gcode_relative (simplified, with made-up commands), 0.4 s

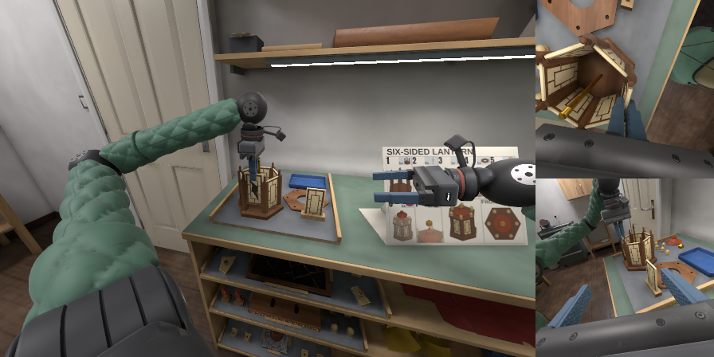R 583 149 217, -30 92 -26, 95 31 0, 110. L 469 479 173, -1 1 -100, -85 -52 0, 5. Base. Camera 124 69 419, 64 64 -43, 71 -71 0

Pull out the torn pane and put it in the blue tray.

T1 G91 G1 X-0.1 Y-0.3 Z0.1
T2 G91 G1 X-0.2 Y0.3 Z73.4 A0.0 B0.0 C0.0 S0.2
